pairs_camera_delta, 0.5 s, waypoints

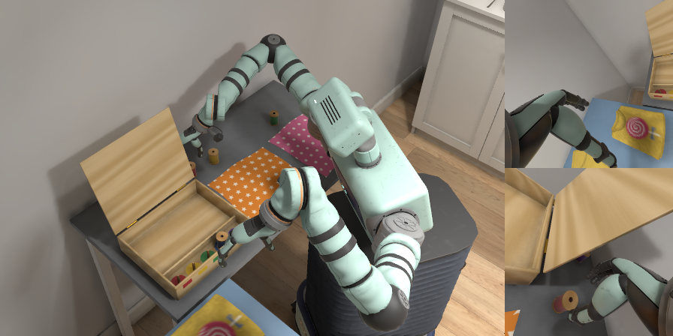R -201 -38 1752, 1 69 72, -99 10 -8, 57, tips 13 4 105, 18 74 105, 3 74 106. L -10 170 1109, 1 69 72, 96 -21 18, 81, tips 13 10 103, 18 -89 104, 3 -90 105. Base. Camera 1332, -1 -69 -72

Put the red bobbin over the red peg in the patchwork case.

R: position x=+0 y=+22 z=+23 rotation rx=+0.0 ry=+0.1 rz=+0.0 grip=-11 thumb thumb_x=+0 thumb_y=+6 thumb_z=+0 index index_x=+0 index_y=-6 index_z=+0 middle middle_x=+0 middle_y=-7 middle_z=+0 | L: position x=-1 y=+1 z=+1 rotation rx=+0.0 ry=+0.1 rz=-0.1
